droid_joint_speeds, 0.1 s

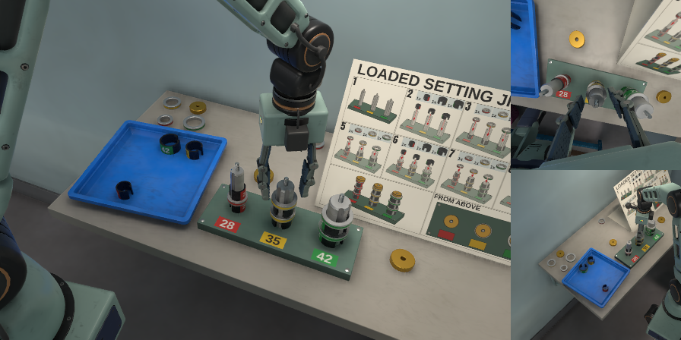R joints 38 23 -1 111 1 46 -59, 376 -288 120, 0 -1 -100, 33 -94 1, 57. Torso joints 347. Base. Camera -133 -333 653, 70 14 -70, 22 -98 2

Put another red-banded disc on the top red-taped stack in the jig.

[-0.20, -0.21, 0.03, -0.14, -0.03, 0.36, 0.24, 0.62, -0.001, 0.000, 0.000, 0.00]
